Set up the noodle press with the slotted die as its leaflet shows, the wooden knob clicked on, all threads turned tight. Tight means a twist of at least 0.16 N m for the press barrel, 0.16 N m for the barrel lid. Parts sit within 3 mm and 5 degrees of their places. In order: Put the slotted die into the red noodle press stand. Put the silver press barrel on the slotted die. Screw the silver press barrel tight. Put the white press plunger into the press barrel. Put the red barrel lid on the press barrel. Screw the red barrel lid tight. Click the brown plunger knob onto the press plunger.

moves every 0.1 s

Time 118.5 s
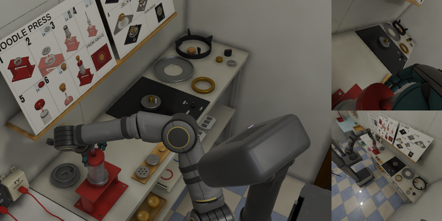C543 R444741454500600500537500593070t513497604i517580605m503580606e513680422

R500499500500437500500t499497500
R500500500500437500500t500501500
R500501500499437500500e549499505
R500500500499437501500
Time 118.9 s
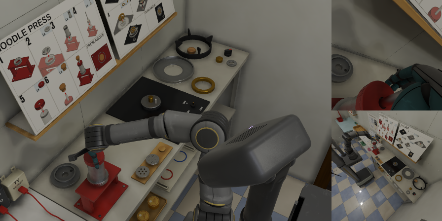C543 R444742454502600500467501594075t513495604i517582605m503582605e531674417

R500498501499437502500e551536550
R500496501499438502500
R500497501499438502500
R500499502499437501500e510572556
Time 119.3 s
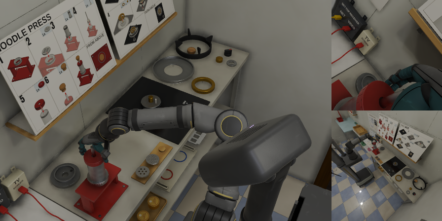C543 R444741454501600501405501531074t513496604i517582605m503582605e547690437

R500501502499437501500
R500502501499437500500e474546530
R500501500499437500500e461523516
R499500499499437500500e450510508
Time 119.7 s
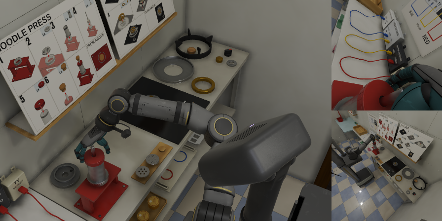C543 R444741454501600501412501452074t513496604i517582605m503582605e540709449

R499500500499437500500e442505502
R500500500499437500500e435500494
R500499500500445500500t500506501i500496500m500496500e440495488
R500498500500465500500t500507501i500495500m500495500
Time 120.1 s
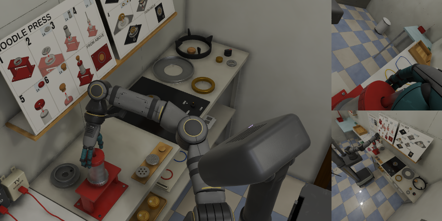C543 R444742454500600499472499404072t513497604i517581605m503582605e518710448

R500498500501484500500t500506500
R501499500501495499500t500504500i501496500m500495500
R500500500500497499500t500503500i501501500m500495500
R500500500500498499500i500498500m500499500
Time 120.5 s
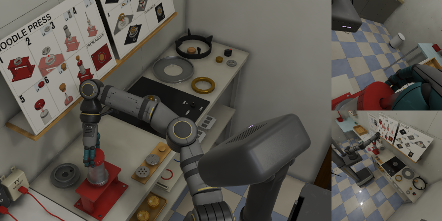C543 R444741454500600500487500401063t513502605i518578605m503577605e513710447

R500500501500506500500t500508501i500494501m501498500
R500499501501528500500t500514500i500491501m501497500
R500499500500550500500m500496500
R500499500500561500500i499491500m500495499e564471494
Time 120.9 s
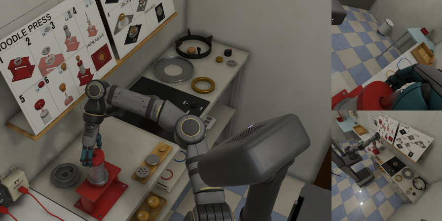C543 R444741454501600501458501409061t513504605i519577606m504577605e522707448

R500499500500564500500
R499500500500565500500
R499500500500565501500m500496500
R499500501500565501500
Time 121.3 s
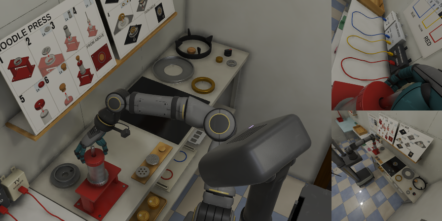C543 R444741454501600500405501470060t513503605i519576606m504576605e541691438

R499500501500564501500
R499500501500564500500
R499502501500562500500
R499501502500558500500
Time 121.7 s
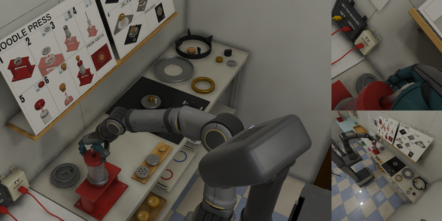C543 R444742454501600499409501541060t513503605i519576606m503576605e533671409

R500499501500554500500
R500499502500554500500
R500499502501557499500
R500500503502561499500
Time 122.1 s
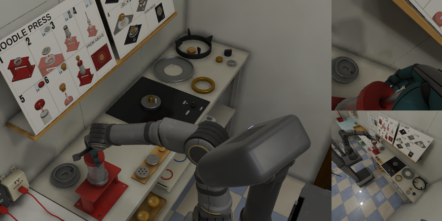C543 R444742454500600498458502591060t513503605i518576605m503576605e525670404

R500500503502564499500e466524550
R500500503501564499500e460533551
R501500503501564499500
R501500502500564499500t502515500i499494500
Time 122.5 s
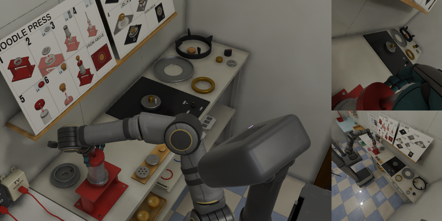C543 R444741454499600499546501589061t512502605i518575606m503576605e511680421

R501500501500564499500
R501501501500548499500
R501501501500525498500
R501500501500508499500
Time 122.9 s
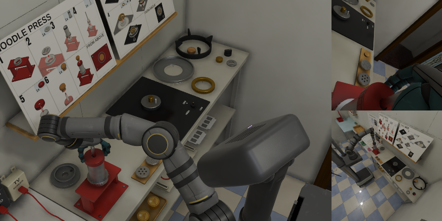C543 R444742454500600500589500545060t512503605i518575605m503576605e498691425

hold
hold
R501500501499499500500t503513500
R501500501499494500500t502506500i500497500m500499500
